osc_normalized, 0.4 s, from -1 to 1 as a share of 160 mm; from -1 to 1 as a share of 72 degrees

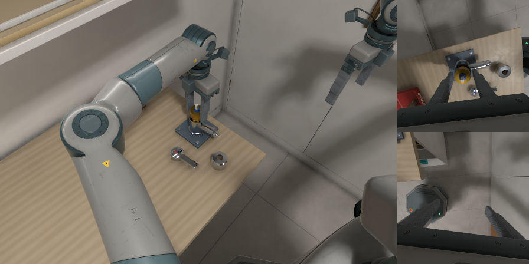R 376 -471 203, 0 0 -100, 0 -100 0, 128. L 619 -110 102, 0 0 -100, -99 -13 0, 54. Base. Camera 155 218 771, 48 -35 -81, -57 -82 2

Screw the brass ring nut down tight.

[0.000, 0.000, 0.000, 0.000, 0.000, 0.000, -1.00, 0.001, 0.000, 0.000, 0.005, 0.006, 0.668, 0.16, 0.000, 0.000, 0.000]
